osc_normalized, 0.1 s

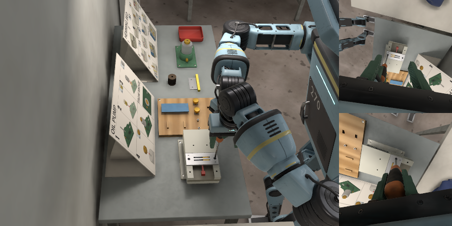R 424 24 227, 0 0 -100, -54 84 -1, 29. L 453 164 346, 0 -9 -100, 100 0 0, 60. Base. Camera 667 791 1193, -5 -66 -75, -100 5 3

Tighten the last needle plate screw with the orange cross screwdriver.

[0.007, -0.008, 0.005, 0.004, -0.002, 0.339, 1.00, 0.000, 0.000, 0.000, 0.000, 0.000, 0.000, -0.10, 0.000, 0.000, 0.000]
